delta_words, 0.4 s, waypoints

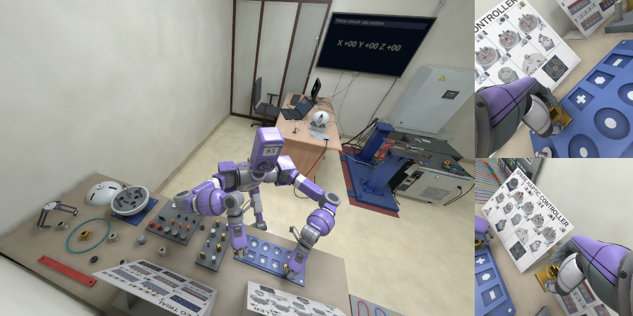R 53 757 322, 0 100 0, 19 0 -98, 28, tips 15 25 124, 24 68 125, 7 68 125, -10 43 56. L 313 959 314, -1 100 0, 55 1 84, 29, tips 15 -24 124, 24 -68 126, 6 -68 125, -10 -43 56. Base. Camera 1000, 3 63 78, 100 -6 0

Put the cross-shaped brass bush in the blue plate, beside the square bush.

R up 1 close 15t503520494i498489498m500491497r500500500 L right 1 up 14 tipaway 0 open 6t500503500i500497500m500496500r500500500 B500500500
